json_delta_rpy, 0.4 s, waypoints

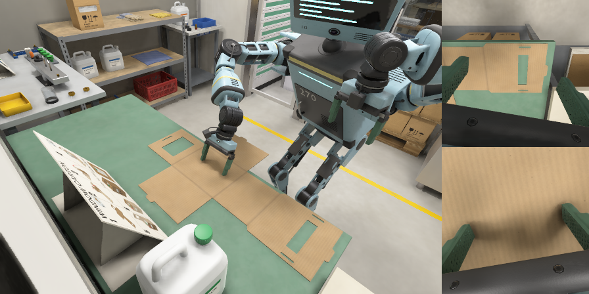R 622 -26 818, 38 9 -92, 23 -97 0, 110. L 401 314 1123, 0 0 -100, 0 100 0, 110. Base. Camera 1029 591 1503, -45 -64 -63, -84 55 4

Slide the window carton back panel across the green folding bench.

{"right": {"position": {"x": 3.2, "y": -66.2, "z": -7.1}, "rotation": {"roll": -0.5, "pitch": 0.5, "yaw": -4.3}}, "left": {"position": {"x": 1.1, "y": -1.3, "z": 0.3}}, "base": {"forward": 0.0, "left": -0.2, "turn_left": 0.0}}
